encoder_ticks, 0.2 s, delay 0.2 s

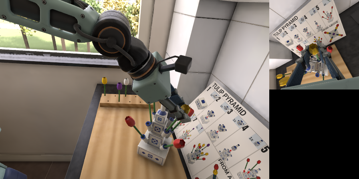R joints 41 24 28 84 -2 30 -167, 703 -206 1214, 69 -7 -72, -40 -86 -30, 26. Torso joints 390. Base. Camera 447 -464 1468, 33 80 -51, 94 -34 8
2519,2327,2364,3008,2021,2393,149,26,390,0,0,2048

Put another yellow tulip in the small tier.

2535,2336,2396,3046,1973,2352,190,18,389,0,0,2048
